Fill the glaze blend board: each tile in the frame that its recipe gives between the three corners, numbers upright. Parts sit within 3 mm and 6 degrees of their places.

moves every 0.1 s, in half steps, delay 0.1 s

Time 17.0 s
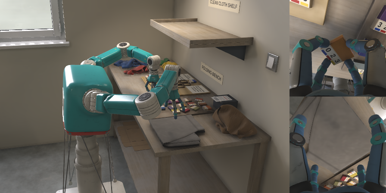C522 R537667610500600500474500596126t500427623i572500623m500572623r428500623e506631547 L518689735500600499598500481044t500529622i529500622m500472622r472500622e464629784

L505498602500464500500
L505496602500466500500
L507496602500466500500
L507498600500464500500
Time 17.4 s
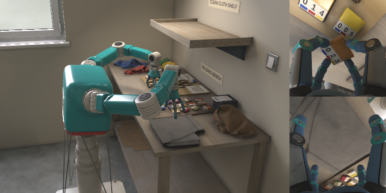C522 R537667610500600500474500596126t500427623i572500623m500572623r428500623e506631547 L519689758500600500600500509044t500529622i529500622m500472622r472500622e455630791

L505496600502464500500
L505496598502466500500
L505500586500470498500
L503504570500476498500
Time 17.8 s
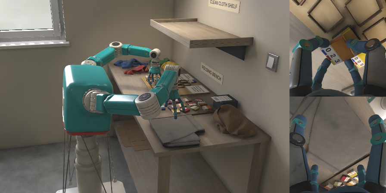C522 R537667610500600500474500596126t500427623i572500623m500572623r428500623e506631547 L521689780500600500594500535044t500529622i529500622m500472622r472500622e450632795

L501508546500484500500
L502514526502490500500
L502516512
L498514504500498500500
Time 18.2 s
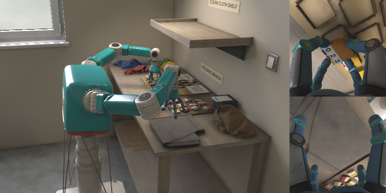C522 R537668610500600500474500596126t500427623i572500623m500572623r428500623e506631547 L522692792500600500588500548044t500529622i529500622m500472622r472500622e449634796

L498508500e498500500
L498500500e500492498
Le498498500
hold
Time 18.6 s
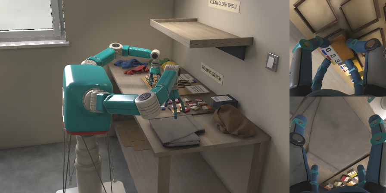C522 R537667610500600500474500596126t500427623i572500623m500572623r428500623e506631547 L522694792500600500587500548044t500529622i529500622m500472622r472500622e449634796

hold
L498502500500502500500
L500508500
L500510500500502500500
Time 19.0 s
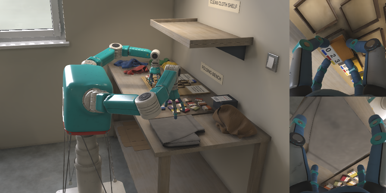C522 R537667610500600500474500596126t500427623i572500623m500572623r428500623e506631547 L521694793500600500588500548044t500529622i529500622m500472622r472500622e449634796

L498510500
L498508500
L498506500
Lm500508498
